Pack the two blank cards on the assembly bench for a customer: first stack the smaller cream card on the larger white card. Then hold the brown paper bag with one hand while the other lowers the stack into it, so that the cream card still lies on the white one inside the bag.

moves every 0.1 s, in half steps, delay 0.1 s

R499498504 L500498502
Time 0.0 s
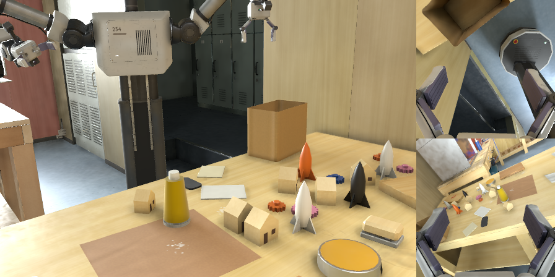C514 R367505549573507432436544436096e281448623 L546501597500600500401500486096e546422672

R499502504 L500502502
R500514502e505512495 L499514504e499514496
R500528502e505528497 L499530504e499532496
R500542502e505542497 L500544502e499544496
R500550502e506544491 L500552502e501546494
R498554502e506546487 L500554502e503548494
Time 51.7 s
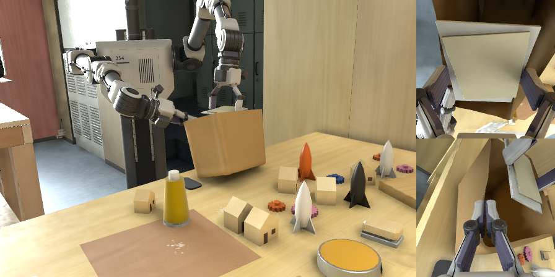C514 R485560536584539539554430454001e402520582 L512553541489599488576500435092e504457614

hold
hold
hold
hold
hold
hold
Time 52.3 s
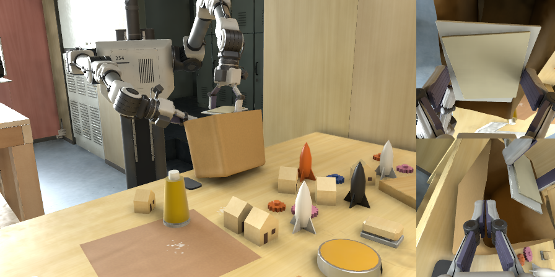C514 R485560536584539539554430454001e402520582 L512553541489599488576500435092e504457614

hold
hold
hold
hold
hold
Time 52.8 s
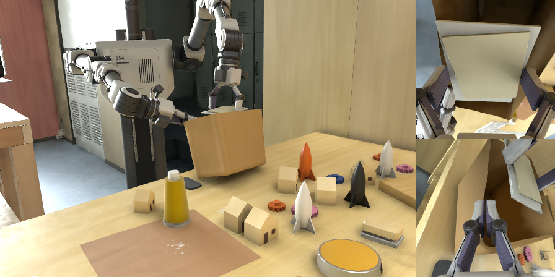C514 R485560536584539539554430454001e402520582 L512553541489599488576500435092e504457614

hold
hold
hold
hold
hold
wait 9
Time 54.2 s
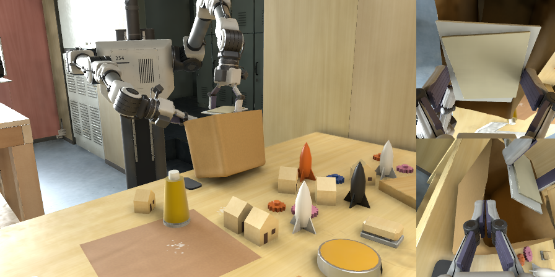C514 R485560536584539539554430454001e402520582 L512553541489599488576500435092e504457614

hold
hold
hold
hold
hold
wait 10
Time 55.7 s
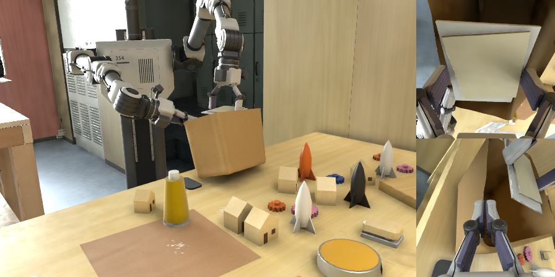C514 R485560536584539539554430454001e402520582 L512553541489599488576500435092e504457614

hold
hold
hold
hold
hold
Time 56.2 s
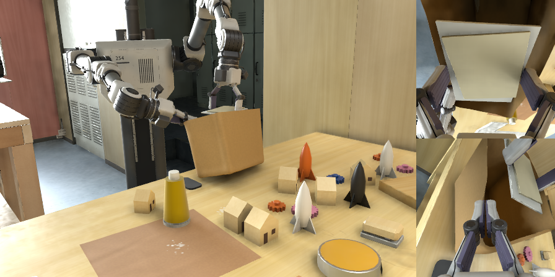C514 R485560536584539539554430454001e402520582 L512553541489599488576500435092e504457614

hold
hold
hold
hold
hold
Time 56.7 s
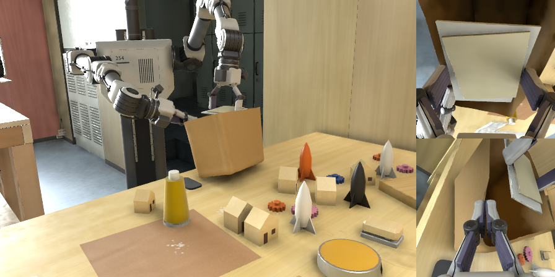C514 R485560536584539539554430454001e402520582 L512553541489599488576500435092e504457614

hold
hold
hold
hold
hold
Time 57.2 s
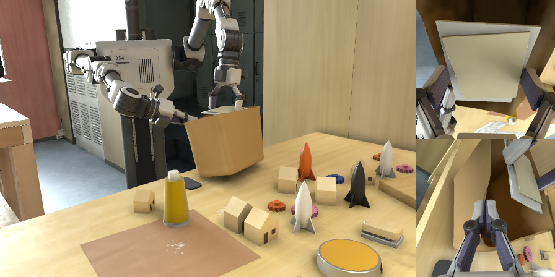C514 R485560536584539539554430454001e402520583 L512553541489599488576500435092e504457614

hold
hold
hold
hold
hold
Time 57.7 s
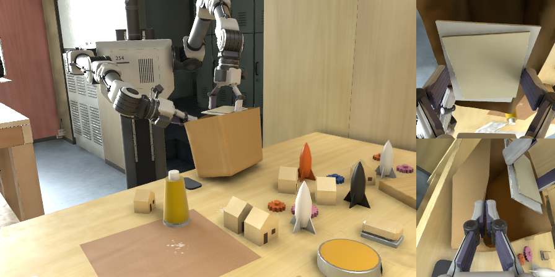C514 R485560536584539539554430454001e402520583 L512553541489599488576500435092e504457614

hold
hold
hold
hold
hold
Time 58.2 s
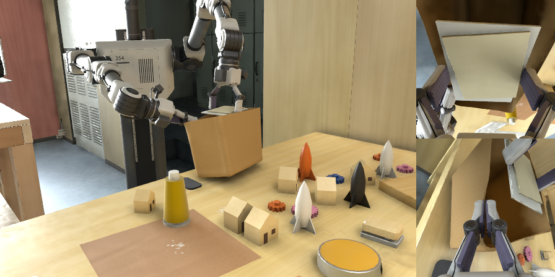C514 R485560536584539539554430454001e402520582 L512553541489599488576500435092e504457614

hold
hold
hold
hold
hold
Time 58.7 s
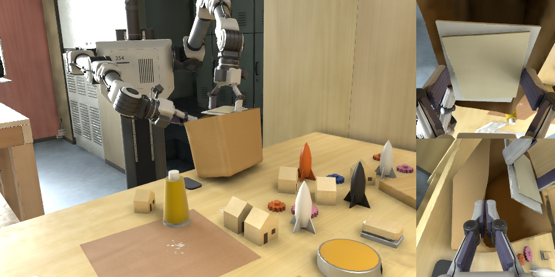C514 R485560536584539539554430454001e402520583 L512553541489599488576500435092e504457614

hold
hold
hold
hold
hold
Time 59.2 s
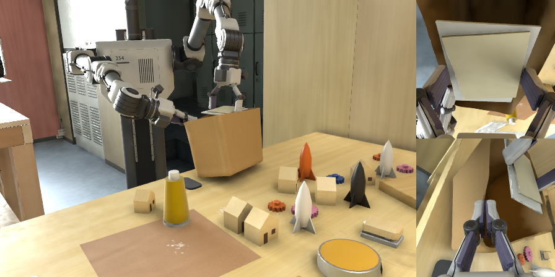C514 R485560536584539539554430454001e402520582 L512553541489599488576500435092e504457614

hold
hold
hold
hold
hold
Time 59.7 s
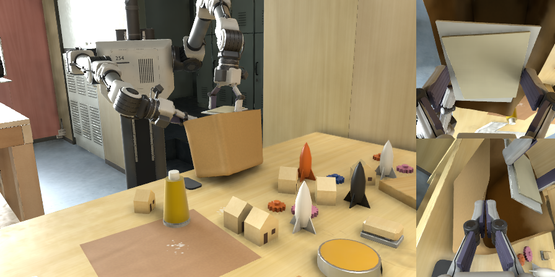C514 R485560536584539539554430454001e402520582 L512553541489599488576500435092e504457614

hold
hold
hold
hold
hold
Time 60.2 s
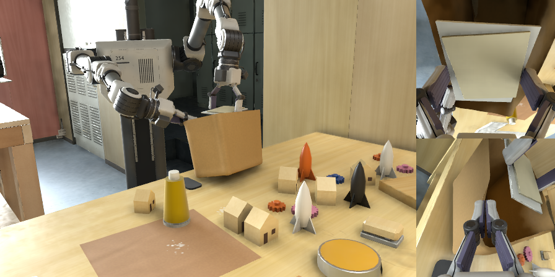C514 R485560536584539539554430454001e402520582 L512553541489599488576500435092e504457614

hold
hold
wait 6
R495496507504502501500
R495496507508504503500
R495496505513506506500
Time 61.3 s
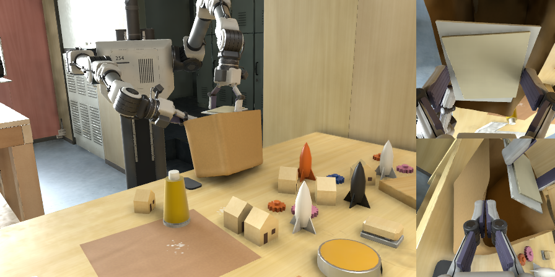C514 R485560536584538539554431452001e402520582 L512553541489599488576500435092e504457614

R495496507517508507500
R495496507519510507500
R495494507521510510500
R495496507523510510500
R495496507523510510500
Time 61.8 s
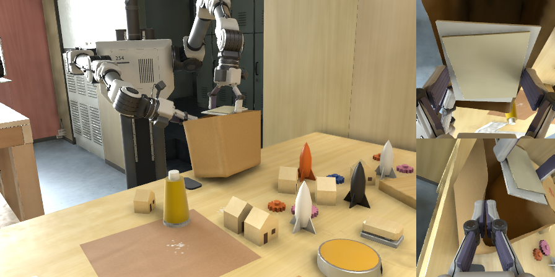C514 R485560536584539539555444438001e402519582 L512553541489599488576500435092e504457614

R495496507523512510500
R495496507521510510500
R495496507521510510500
R495498507521510510500
R495500507521510510500
